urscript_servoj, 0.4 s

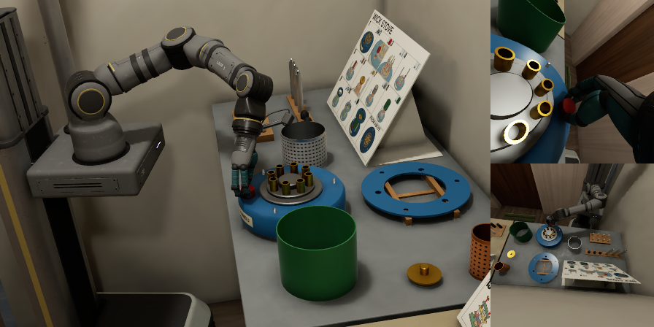R joints -29 72 -82 86 39 63 63, 480 -249 75, 0 0 -100, -31 -95 0, 20, tips 3 24 103, 21 56 105, 5 57 105. Torso joints 487. Base. Camera 693 -1377 734, -16 87 -46, 99 13 -10
servoj([-0.4988, 1.2515, -1.4284, 1.4954, 0.6722, 1.1056, 1.0978])
rq_move(193)
set_thumb([0.003, 0.024, 0.103])
set_index([0.021, 0.056, 0.105])
set_middle([0.005, 0.057, 0.105])
set_torso([0.487])
set_base([0.000, 0.000, 0.0000])

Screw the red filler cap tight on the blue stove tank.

servoj([-0.3328, 1.3356, -1.4378, 1.2115, 0.6581, 1.4585, 1.4918])
rq_move(253)
set_thumb([0.011, 0.041, 0.099])
set_index([0.019, 0.048, 0.103])
set_middle([0.005, 0.049, 0.102])
